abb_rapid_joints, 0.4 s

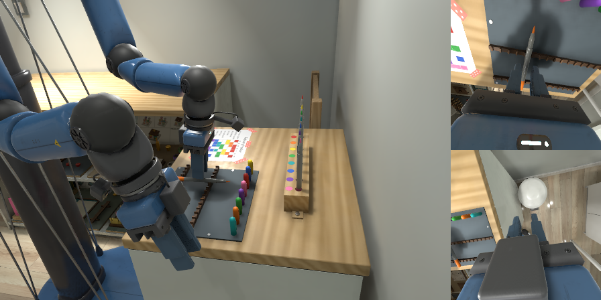R joints 21 5 103 7 -89 -20, 510 -352 913, 34 0 -94, 0 -100 0, 24. L joints -34 15 81 4 -101 -146, 426 -31 849, -12 0 -99, 0 -100 0, 22. Torso joints 757. Base. Camera 676 -674 1273, -24 85 -48, 97 22 -9
T_ROB_R: MoveAbsJ [21.1,4.7,102.8,7.2,-89.1,-20.0], vmax, fine, tool0;
T_ROB_R: g_MoveTo 24.2;
T_ROB_L: MoveAbsJ [-33.5,14.5,80.6,3.8,-100.7,-146.0], vmax, fine, tool0;
T_ROB_L: g_MoveTo 21.6;
Set_torso [757.0];
Set_base [0.0,0.0,0.0];

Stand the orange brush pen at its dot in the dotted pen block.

T_ROB_R: MoveAbsJ [21.1,4.7,102.9,7.2,-89.1,-20.0], vmax, fine, tool0;
T_ROB_L: MoveAbsJ [-33.6,15.2,74.8,3.6,-96.1,-146.1], vmax, fine, tool0;
Set_base [0.1,0.0,0.0];
